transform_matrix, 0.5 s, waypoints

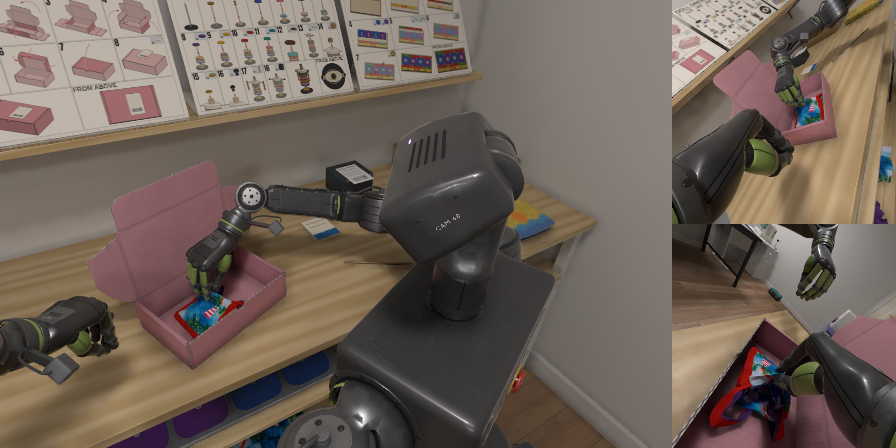R 521 20 826, 1 26 -97, -1 97 26, 0, tips 14 40 125, 19 53 126, 3 48 126, -12 46 122, -28 49 110. L 483 242 903, 11 -26 -96, -37 88 -29, 0, tips 14 -40 123, 21 -49 125, 4 -51 125, -13 -51 121, -27 -53 109. Base. Camera -79 387 1466, 49 -66 -57, -80 -61 2
right matrix: -1.000 -0.005 0.005 0.521 -0.004 0.966 0.259 0.020 -0.006 0.259 -0.966 0.826; gripper: 0.000; thumb: 0.014 0.040 0.125; index: 0.019 0.053 0.126; middle: 0.003 0.048 0.126; ring: -0.012 0.046 0.122; little: -0.028 0.049 0.110
left matrix: -0.921 -0.372 0.113 0.483 -0.389 0.883 -0.263 0.242 -0.002 -0.286 -0.958 0.903; gripper: 0.000; thumb: 0.014 -0.040 0.123; index: 0.021 -0.049 0.125; middle: 0.004 -0.051 0.125; ring: -0.013 -0.051 0.121; little: -0.027 -0.053 0.109
base: 0.000 0.000 0.000

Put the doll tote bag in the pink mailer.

right matrix: -1.000 0.024 0.011 0.524 0.027 0.932 0.361 0.000 -0.002 0.361 -0.933 0.802; thumb: 0.018 0.066 0.114; index: 0.020 0.037 0.120; middle: 0.005 0.040 0.122; little: -0.028 0.050 0.110
left matrix: -0.921 -0.372 0.112 0.484 -0.389 0.883 -0.263 0.243 -0.002 -0.286 -0.958 0.903; thumb: 0.014 -0.043 0.123; index: 0.022 -0.050 0.125; little: -0.027 -0.054 0.109
